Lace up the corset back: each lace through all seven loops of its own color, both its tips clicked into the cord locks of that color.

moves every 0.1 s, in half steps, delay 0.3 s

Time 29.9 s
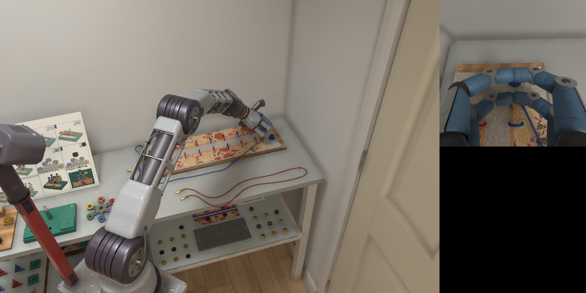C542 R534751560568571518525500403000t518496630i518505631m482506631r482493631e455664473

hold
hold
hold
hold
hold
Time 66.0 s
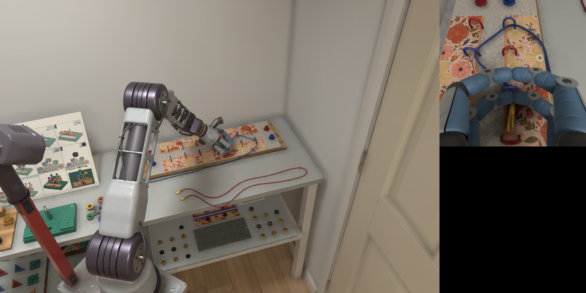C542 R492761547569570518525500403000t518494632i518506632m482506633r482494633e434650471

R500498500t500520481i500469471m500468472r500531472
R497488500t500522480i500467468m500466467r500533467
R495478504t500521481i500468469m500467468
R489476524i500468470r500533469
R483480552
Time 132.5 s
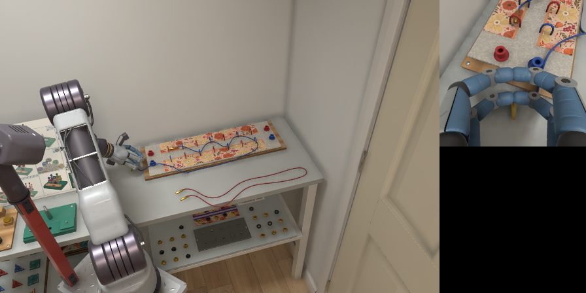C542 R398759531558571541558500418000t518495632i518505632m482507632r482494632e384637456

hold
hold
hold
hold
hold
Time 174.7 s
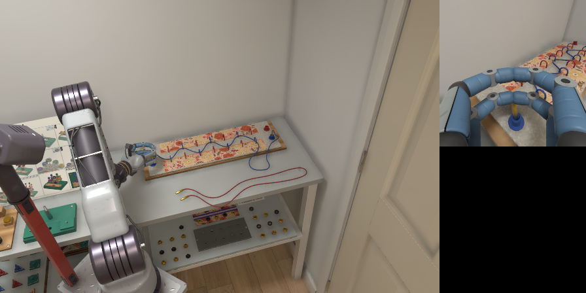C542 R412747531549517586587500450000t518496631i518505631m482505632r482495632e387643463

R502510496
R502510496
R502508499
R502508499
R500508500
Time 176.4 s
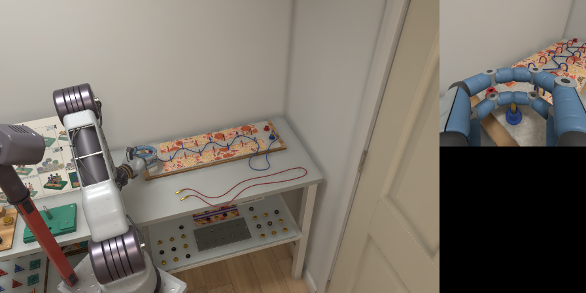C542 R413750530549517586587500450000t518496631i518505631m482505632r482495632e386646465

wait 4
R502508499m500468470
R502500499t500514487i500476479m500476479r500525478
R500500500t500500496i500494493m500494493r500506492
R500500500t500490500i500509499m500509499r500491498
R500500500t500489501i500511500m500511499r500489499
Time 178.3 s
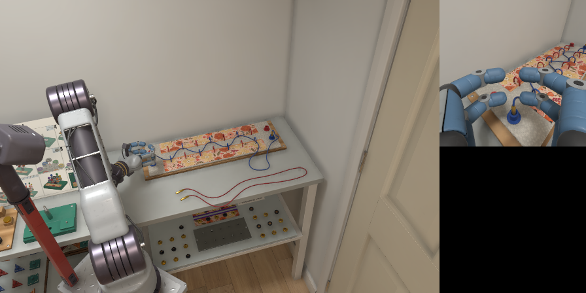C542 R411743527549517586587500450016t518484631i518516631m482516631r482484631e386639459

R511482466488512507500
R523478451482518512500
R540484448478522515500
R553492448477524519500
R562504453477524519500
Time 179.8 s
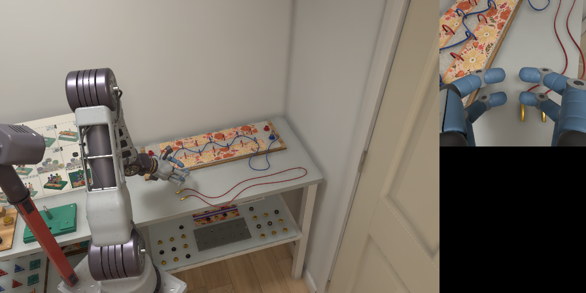C542 R446752501561567542556500417016t518484631i518516631m482516631r482484631e410621443

R500516500
hold
hold
hold
R502506496
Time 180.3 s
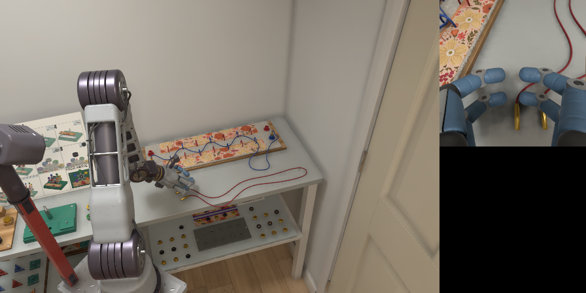C542 R450763499560570538553500415016t518484631i518516631m482516631r482484631e413628452

R504512492t500502500i500498500m500498500r500502500
R502516493t500505500i500495500m500495500r500506500
R502516496i500495500m500495500
R500512500t500504500i500495500m500495500r500506500
R500506500t500504500i500495500m500495500r500506500
Ri500495500m500495500r500506500
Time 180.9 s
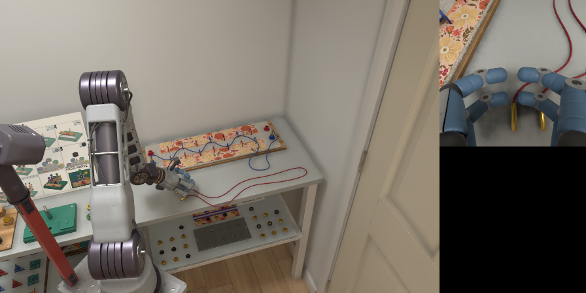C542 R450766498560570538553500415010t518487631i518513631m482513631r482487631e413629453

Rt500504500i500495500m500495500r500506500
Rt500504500i500495500m500495500r500506500
Rt500504500i500495500m500494499r500506499
Rt500505499i500494499m500496498r500503498
Rt500506499m500498498r500502498
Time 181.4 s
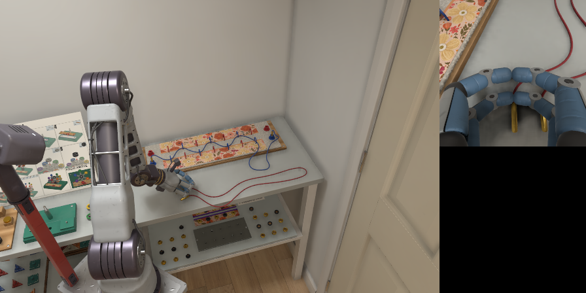C542 R450767498560570538553500415000t518493631i518506631m482508632r482494632e413630455

hold
Rt500507494i500489492m500489493r500512492
Rt500514488i500477482m500478484r500523483
R500498500t500520481i500469470m500469473r500531472
R501490502t500522480i500467468m500467469r500533468
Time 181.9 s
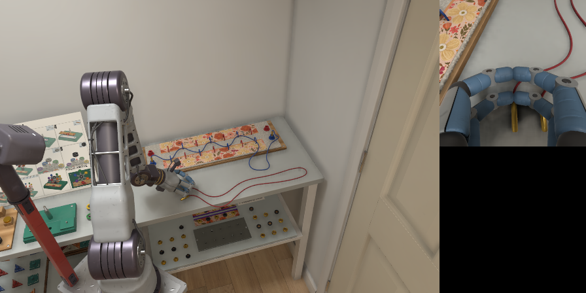C542 R450767498560570538553500415000t518495633i518506633m482507632r482494632e413630455

R503480500
R509470505
R515464509
R521456514
R522456515
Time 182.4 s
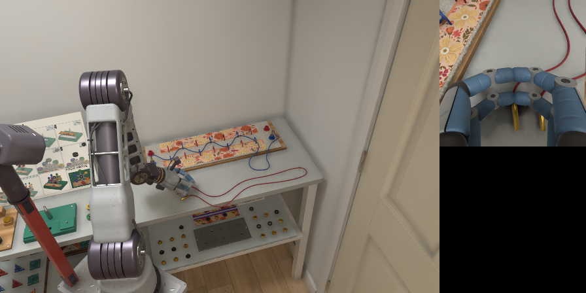C542 R451764498560570538553500415000t518496631i518505631m482507631r482495632e413629453

R519472511
R507490505
hold
hold
hold
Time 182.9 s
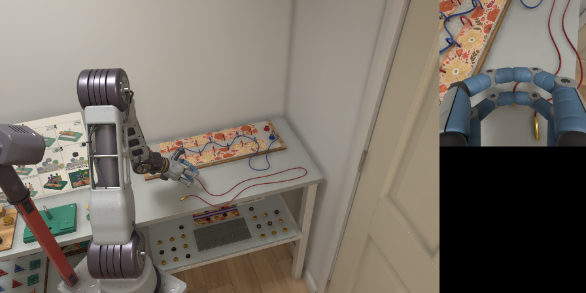C542 R456755501560570538553500415000t518496631i518505631m482507631r482495632e417622444

hold
R503498500
R521492504500502500500
R544484511500504500500
R572478519500508500500
R590478526500510500500
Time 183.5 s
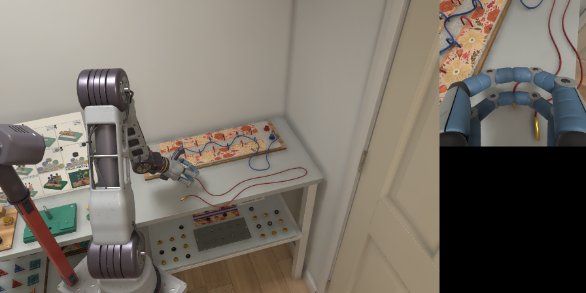C542 R456755501560570538553500415000t518496631i518505631m482507631r482495632e417622444

R599482528498510501500
R599486528500510500500
R601488530500510500500
R599490531500512500500
R599490531500512500500
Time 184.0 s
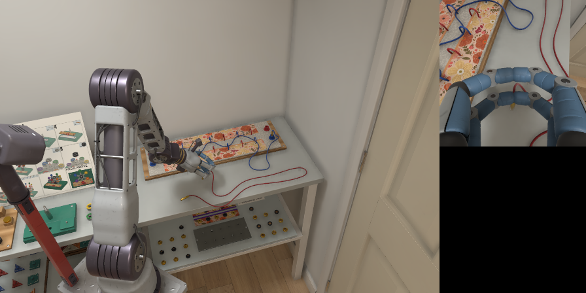C542 R474750506562571533547500412000t518496631i518505631m482507631r482495632e426622442

R599490531500510500500
R601492530502510499500
R601492530502510499500
R601492530499510498500
R599490531499510498500
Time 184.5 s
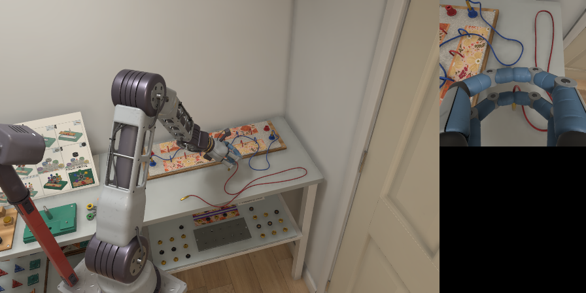C542 R501747513565571527538500408000t518496631i518505631m482507631r482495632e439626445

R597490535500510500500
R592492544500510500500
R577496564500508500500
R555500582502508499500
R526502594
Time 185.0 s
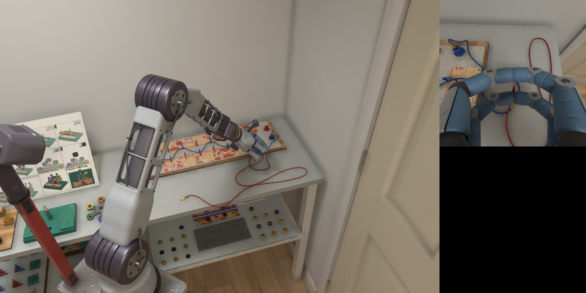C542 R527745521568571521530500405000t518496631i518505631m482507631r482495632e451634450

R500506602
R484506605500500500500
R477510606
R476510604
R476514601
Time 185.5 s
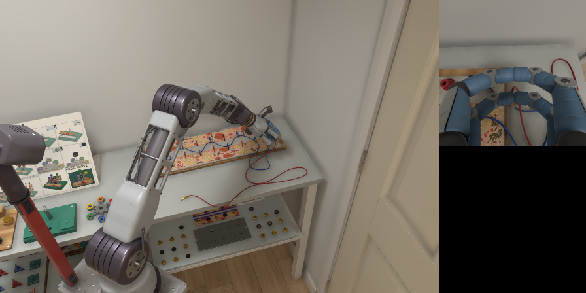C542 R539745539569571517524500403000t518496631i518505631m482507631r482495632e457649462

R481516585
R485518568
R493514546
R497514531
R498508514
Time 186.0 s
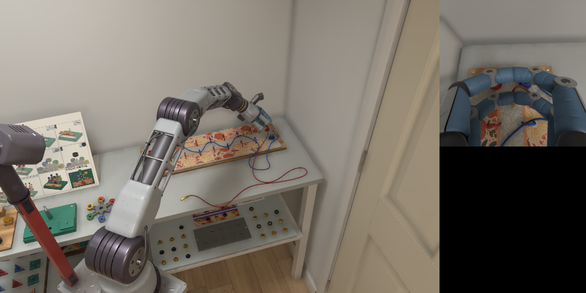C542 R533748568569571517524500403000t518496631i518505631m482507631r482495632e454670476

hold
R500498500
hold
hold
hold
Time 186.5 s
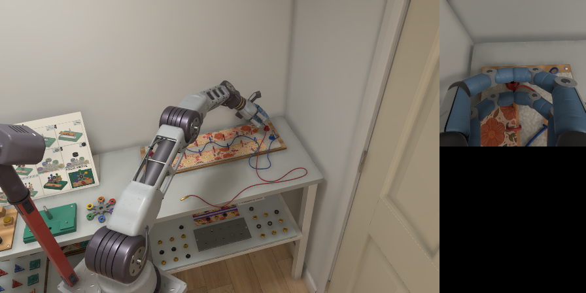C542 R532751575569570517524500403000t518496631i518505631m482507631r482495632e454680480

hold
hold
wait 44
R483494498
R466490496
R461492496
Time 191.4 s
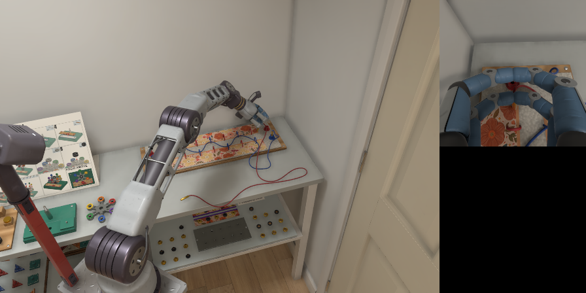C542 R532751575569570517524500403000t518496631i518505631m482507631r482495632e454680480

R471506492
R481514495
R493520498
R508522501
R519518505
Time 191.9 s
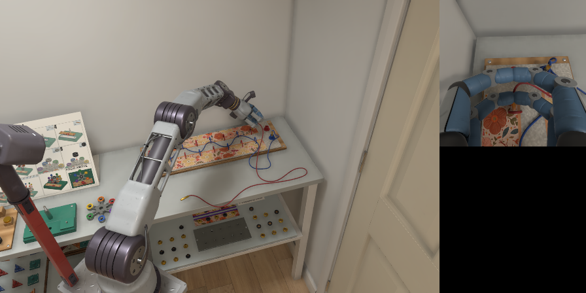C542 R526750574569570517524500403000t518496631i518505631m482507631r482495632e450674480

R523520507
R519524505
R508524501
R496522498
R484518492
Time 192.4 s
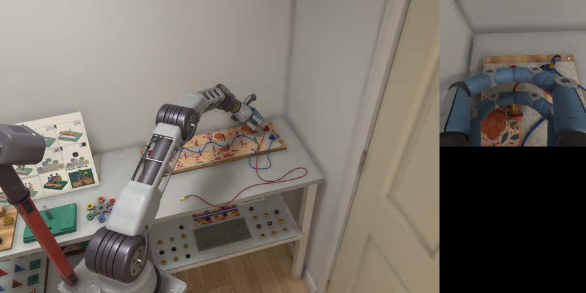C542 R527755574569571517524500403000t518496631i518505631m482507631r482495632e452678481

R477510490t500521482i500468470m500467470r500532469
R479504493t500514487i500476479m500475479r500524478
R489508496t500500496i500494493m500493492r500506492
R496506498t500489500i500509499m500507498r500491498
Rt500489501i500511500m500510499r500489499
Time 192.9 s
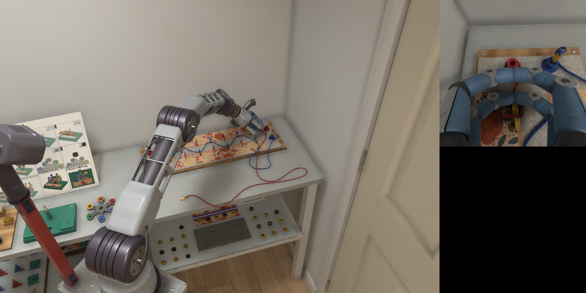C542 R527759574569570517524500403000t518496631i518505631m482507631r482495632e451679481

Rm500511501r500488501
R500498500m500506501r500494501
R502484499m500501500
R502468499i500501500m500499500r500501500
R489464496
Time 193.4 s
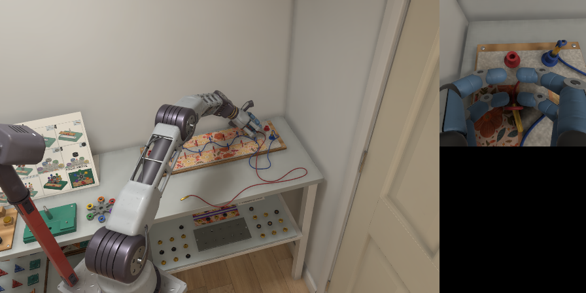C542 R524761573569571517524500403013t518485631i518514630m482515630r482485630e450678481

R477476493
R468494492
R471512492
R481512495
hold
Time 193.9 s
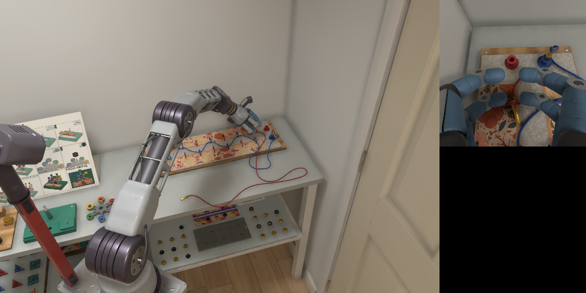C542 R522754572569570518524500403016t518484631i518516630m482516630r482484630e449673480

hold
hold
R502510496
R502518493t500502500i500498500m500499500r500502500
R501524494t500505500i500495500m500495500r500505500
R500520500t500505500
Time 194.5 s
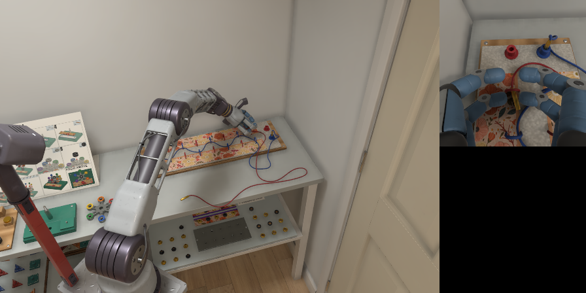C542 R518756571569571517524500403016t518484631i518516630m482516630r482484630e447671480

R500514500t500504500i500495500m500495500r500505500
R500506500t500504500i500495500m500495500r500505500
Ri500495500m500495500r500505500
Rt500504500i500495500m500500501r500501500
Rt500504500i500496500m500501500
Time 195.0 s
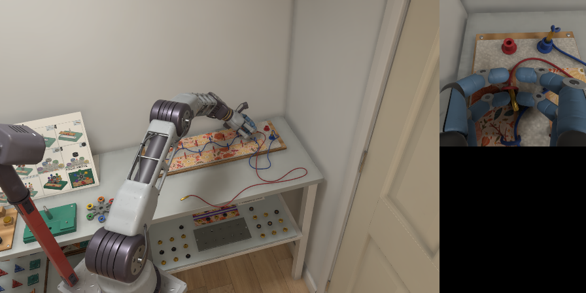C542 R518761570569571517524500403006t518489631i518511631m482511630r482489630e447673480

Rt500500499i500499499m500498499r500502499
Rt500501498i500497498m500495498r500505498
Rm500495498
Rt500505497i500492495m500490495r500510495
R500500500t500501499i500497498m500495497r500505497
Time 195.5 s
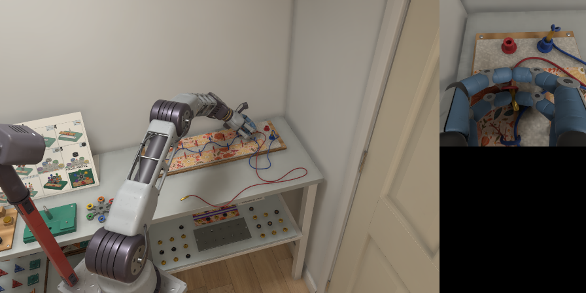C542 R518761570569571517524500403000t518493631i518506631m482510631r482491631e447673480

R497492500i500498499m500496498r500504498
R494484499
R483486498
R473496498
R468502498
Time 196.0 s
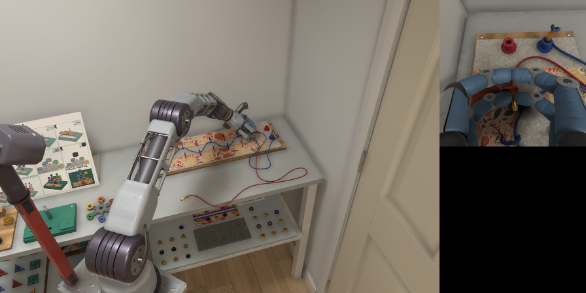C542 R518761570569571517524500403000t518492630i518505630m482509631r482491631e447673480

R472502500
R483506501t500499500i500501500m500499499r500502498
R494508502t500495500i500507500m500503499r500497499
R502508499t500493501i500510501m500506500r500494500
Rt500494500m500506500r500493500
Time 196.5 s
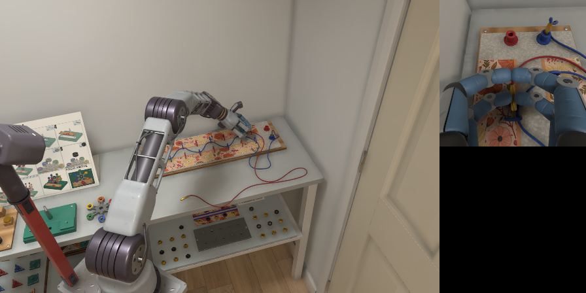C542 R512759570569571517524500403000t518492630i518505630m482509631r482491631e444669480

hold
R501500502r500498500
R508496504
R517492505
R528492506
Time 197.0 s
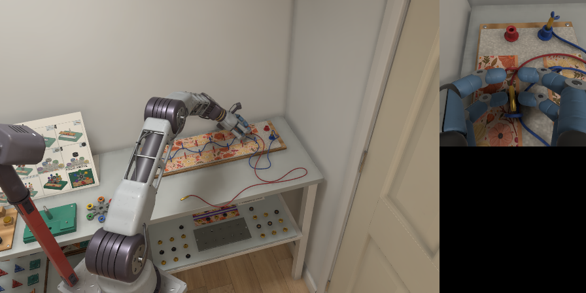C542 R511760570569571517524500403014t518485630i518515631m482515630r482485631e444670480

R533498507
R524502504
hold
R500498500
hold
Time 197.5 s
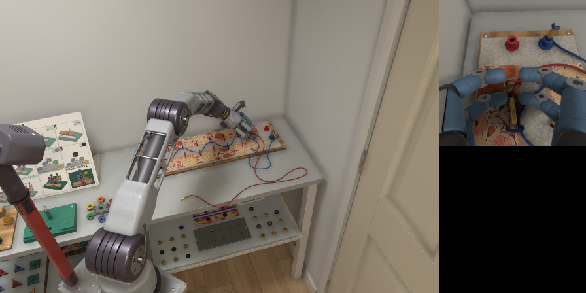C542 R516759571569571517524500403015t518484630i518515631m482516630r482484631e446672480

R500500500t500502500i500498499m500499500r500502500
R498508504t500506500i500494499m500495500r500505500
R496512508r500505500
R497512505i500495500m500495500r500505500
R500506503t500503500i500495500m500495500r500505500
